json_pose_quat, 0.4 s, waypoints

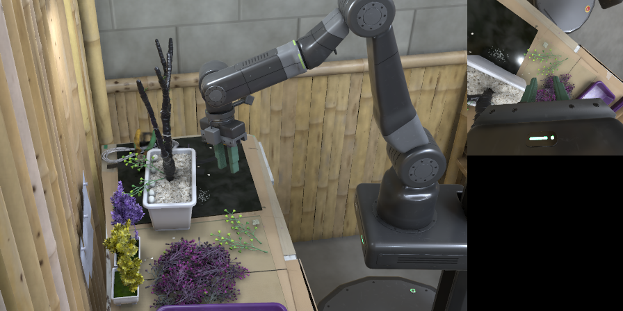R 519 29 938, -13 15 -98, -73 66 20, 32. Base. Camera 475 1307 1906, 2 -81 -59, -100 -2 0
{"arm": {"position": [0.519, 0.029, 0.938], "rotation": [0.029, 0.403, -0.910, -0.097], "gripper": 0.032}, "base": [0.000, 0.000, 0.000]}

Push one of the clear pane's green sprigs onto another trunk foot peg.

{"arm": {"position": [0.489, 0.063, 0.897], "rotation": [0.162, 0.193, -0.961, -0.114]}}
